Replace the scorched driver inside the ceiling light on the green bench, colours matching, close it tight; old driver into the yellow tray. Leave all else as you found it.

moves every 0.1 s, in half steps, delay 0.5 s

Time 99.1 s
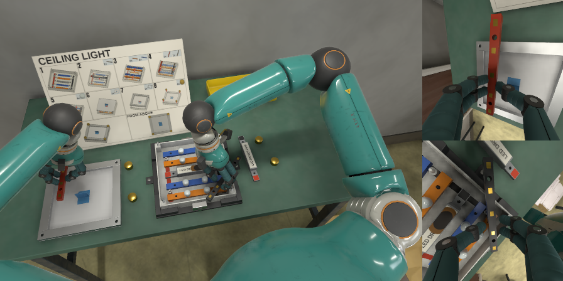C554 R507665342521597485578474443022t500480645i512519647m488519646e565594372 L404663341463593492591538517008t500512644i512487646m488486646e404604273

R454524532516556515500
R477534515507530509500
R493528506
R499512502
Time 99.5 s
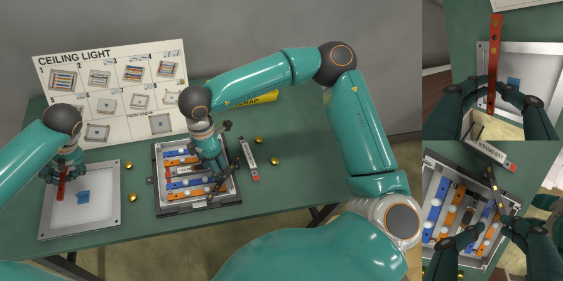C554 R497659349509599493550489414026t500478645i512521647m488522646e563589368 L404663341463593492591538517008t500512644i512487646m488486646e404604273

R500502500500500500500
hold
hold
R498512499
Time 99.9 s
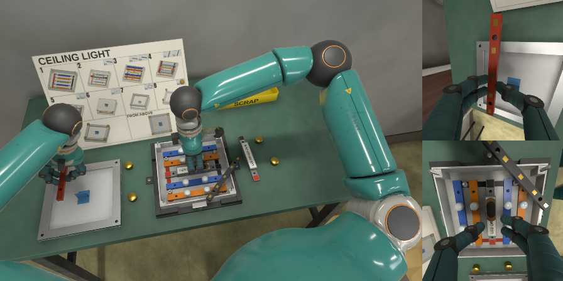C554 R488665355500600500517500401027t500478645i512521647m488522646e560589367 L404663341463593492591538517008t500512644i512487646m488486646e404604273

R498526499
R498528499
R500524500
R500522500
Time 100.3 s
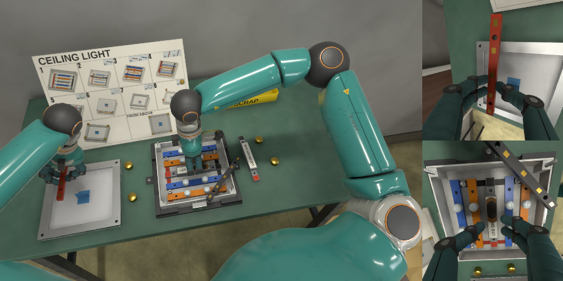C554 R488665355500600500517500401027t500478645i512521647m488522646e560589367 L404663341463593493591538517008t500512644i512487646m488486646e404604273

R500520500
R500512500
hold
hold
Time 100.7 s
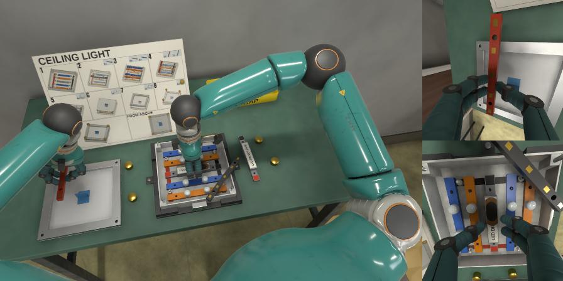C554 R488671355500600500517500401027t500478645i512521647m488522646e558592368 L404663341463593492591538517008t500512644i512487646m488486646e404604273

Rt500504500i500495500m500496500
R500500500
Rt500504500i500495500m500496500
Rt500499500i500494500m500496500
